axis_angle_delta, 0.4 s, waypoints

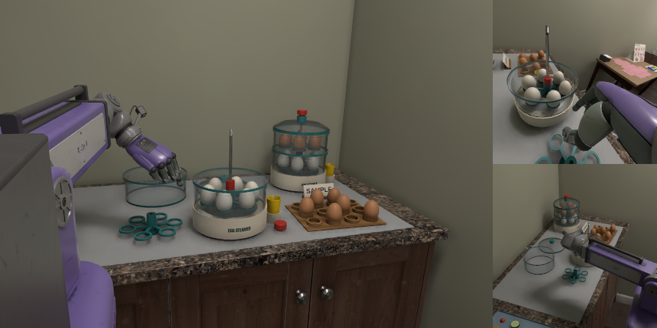R 511 -252 143, 28 -32 -90, -75 -66 0, 18, tips 15 22 122, 15 73 123, 6 36 87, -9 31 78, -19 32 70. Base. Camera -388 -168 440, 92 -29 -27, -29 -96 3

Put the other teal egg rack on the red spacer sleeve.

position: 1.1 5.6 -6.4; rotation: -0.29 -0.55 -0.78 1.1; thumb: 0.0 0.0 0.0; index: 0.0 0.0 0.0; middle: 0.0 0.0 0.0; ring: 0.0 0.0 0.0; little: 0.0 0.0 0.0
base: 0.0 0.0 0.0
